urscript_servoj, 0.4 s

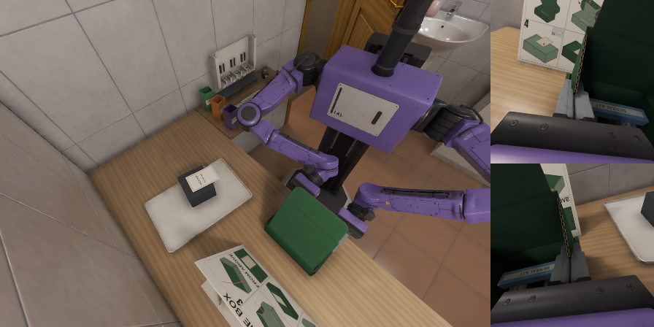R joints 73 21 76 116 -55 137 57, 505 -42 110, 94 -21 -28, -23 -97 -4, 6. L joints 110 40 37 129 -32 86 105, 538 143 109, 95 -12 -28, -11 -99 4, 6. Torso joints 715. Base. Camera 830 35 844, -44 -34 -83, -59 80 -2
servoj([1.2750, 0.3748, 1.3213, 2.0330, -0.9541, 2.3924, 1.0009]) # right
rq_move(238) # right
servoj([1.9239, 0.6900, 0.6476, 2.2515, -0.5642, 1.4933, 1.8375]) # left
rq_move(238) # left
set_torso([0.715])
set_base([0.000, 0.000, 0.0000])

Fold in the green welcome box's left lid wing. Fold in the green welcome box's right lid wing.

servoj([1.2840, 0.3652, 1.1681, 2.0121, -1.1435, 2.4032, 1.0283]) # right
rq_move(184) # right
servoj([1.8309, 0.6658, 0.5643, 2.1946, -0.9113, 1.6305, 1.8636]) # left
rq_move(255) # left
set_base([0.000, 0.000, -0.0005])
